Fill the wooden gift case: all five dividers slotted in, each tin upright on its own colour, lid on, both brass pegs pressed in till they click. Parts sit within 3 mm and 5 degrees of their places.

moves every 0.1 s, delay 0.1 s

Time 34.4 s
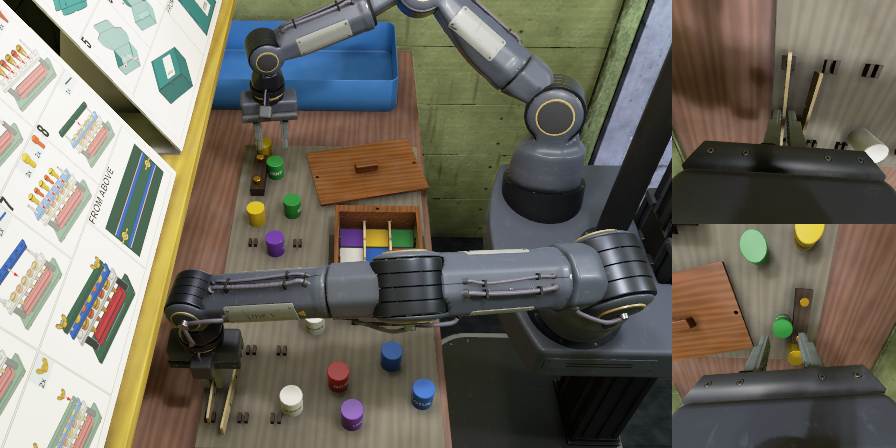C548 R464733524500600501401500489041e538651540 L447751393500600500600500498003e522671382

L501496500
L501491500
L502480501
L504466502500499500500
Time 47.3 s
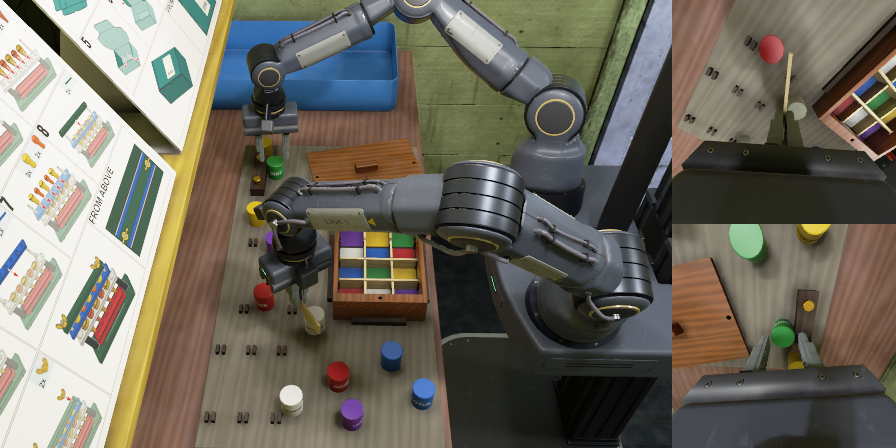C548 R464741524500600501401500489041e536655541 L485733427499600500578500563003e542634389

L539499548500472499500
L539499547500472499500
L538499547501472500500
L538499547501472500500
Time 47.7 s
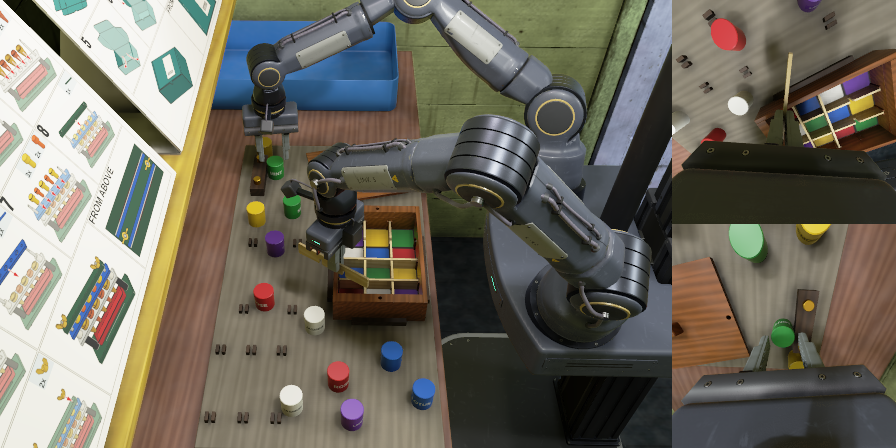C548 R464741524500600500401500489041e536655541 L502733446500600499548501588003e547628402

L539499547500472500500
L535500543500474500500e508495531
L529501535500479500500
L519502523501486500500
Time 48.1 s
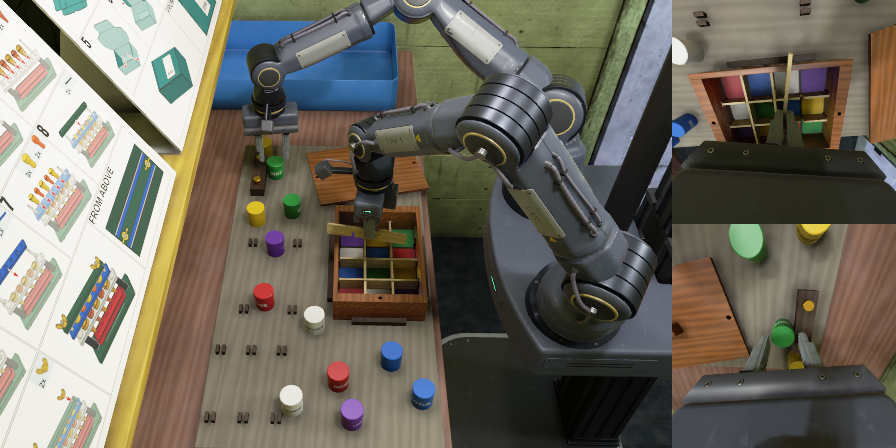C548 R464741524500600500401500489041e536655541 L517733465500600499512501599003e551625415

L510504511501493500500
L504505503
L501503499500499500500
hold
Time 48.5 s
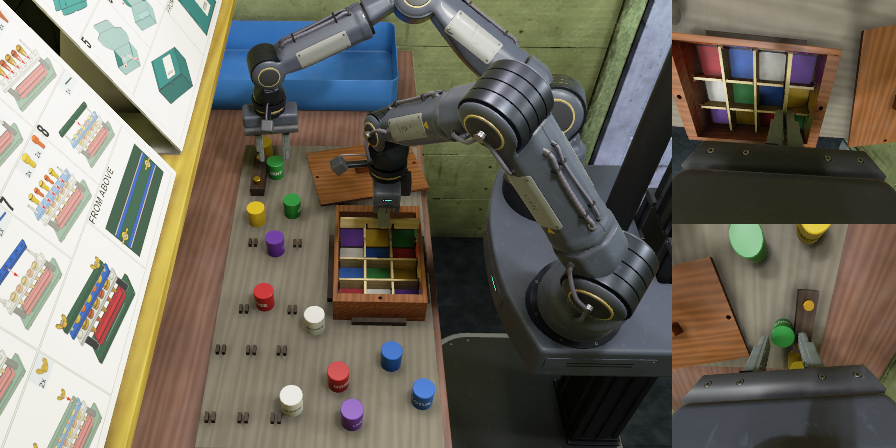C548 R464741524500600500401500489041e536655541 L521735470500600500502500600003e551626418

L501499499
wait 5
L500500498
hold
hold
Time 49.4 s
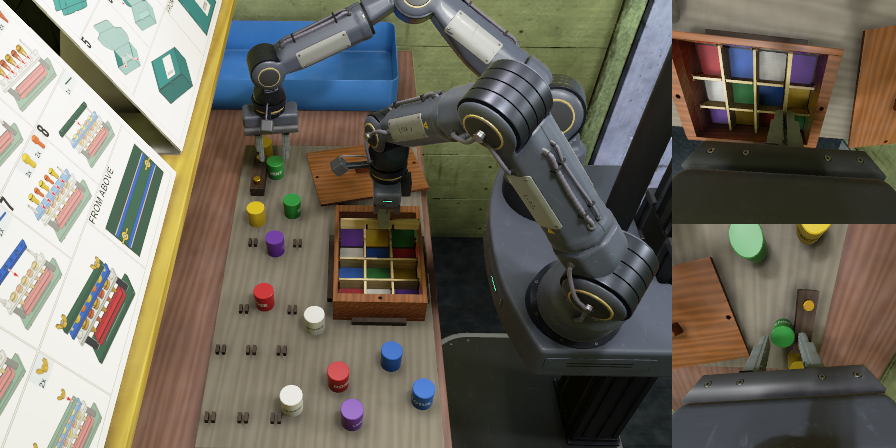C548 R464741524500600500401500489041e536655541 L520735469500600500502500600003e551626418

hold
R502503499 L500500499
R502507500 L500502499500501500500
R502512500 L500509498
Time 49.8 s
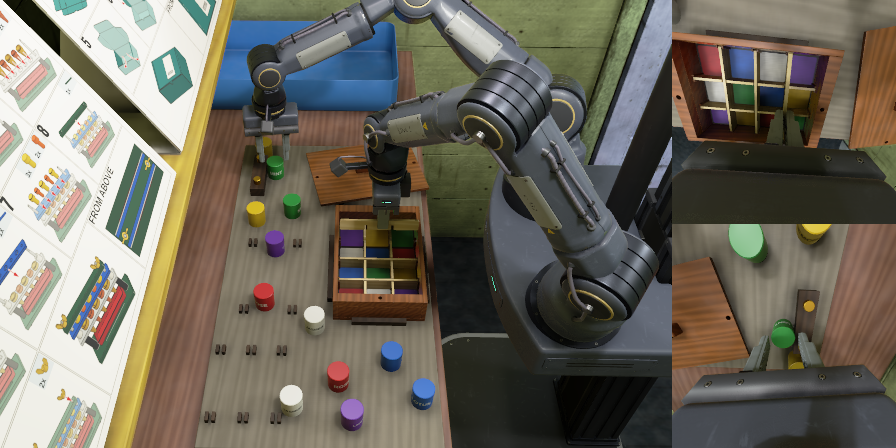C548 R464743524500600500401500489041e536655541 L520735469500600500502500600003e551626418

R501513500 L500515499
R501509499 L500516499
L501511499
R501499499500500500500 L502505499
